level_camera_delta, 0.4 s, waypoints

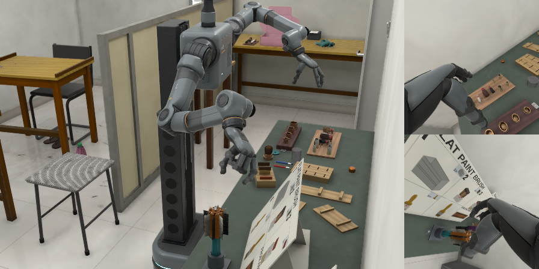R 83 622 1139, -39 86 -31, 67 4 -74, 41, tips 17 6 120, 27 84 120, 6 44 75, -13 40 66. L 482 600 1995, -7 99 -14, -89 0 45, 96, tips 17 13 122, 29 -106 123, 6 -107 125, -18 -107 121. Base. Camera 885, -1 39 92, 100 1 0

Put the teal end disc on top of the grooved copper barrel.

R555461602507472507493t500508491i500494492m500500499r500500500 L500500500 B500500500
